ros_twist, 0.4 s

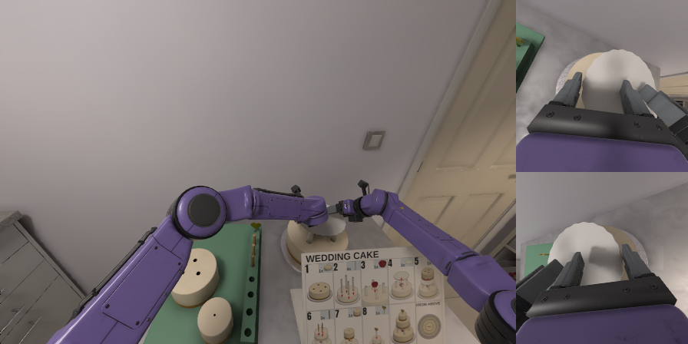R 774 -102 201, 49 47 -73, 41 -87 -29, 70. L 716 16 202, 68 7 -73, 40 -87 29, 70. Base. Camera 136 27 719, 82 27 -50, 31 -95 0

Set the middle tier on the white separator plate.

right_twist: {linear: {x: 0.012, y: -0.027, z: 0.103}, angular: {x: -0.01, y: -0.01, z: 0.00}}
right_gripper: {position: 0.070}
left_twist: {linear: {x: -0.012, y: 0.028, z: 0.100}, angular: {x: 0.00, y: 0.00, z: 0.00}}
left_gripper: {position: 0.070}
cmd_vel: {linear: {x: 0.000, y: 0.000}, angular: {z: 0.000}}
